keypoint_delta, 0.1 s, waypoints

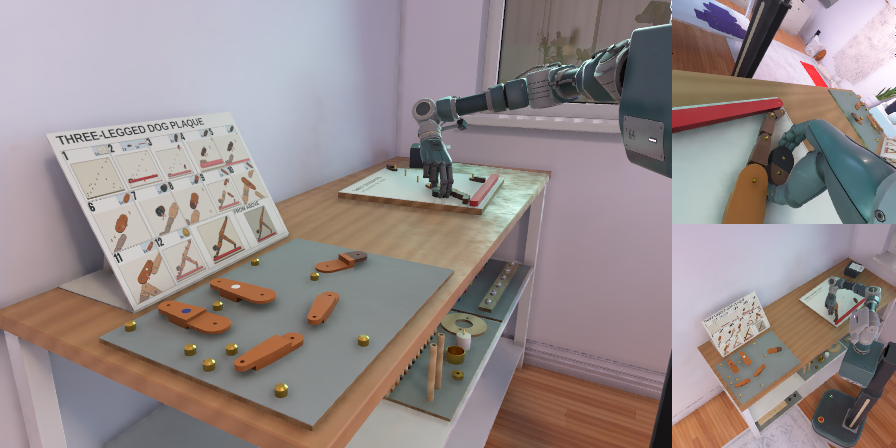R 285 333 1346, -1 100 -1, 15 -1 -99, 56, tips 16 10 125, 25 82 126, 6 82 126, -10 42 56, -22 42 51. Base. Camera 368, 0 31 95, 100 0 0

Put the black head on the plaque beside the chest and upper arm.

R500499500500500509501500491t500495500i499506500m500506500r500499502l501498502 B500499500
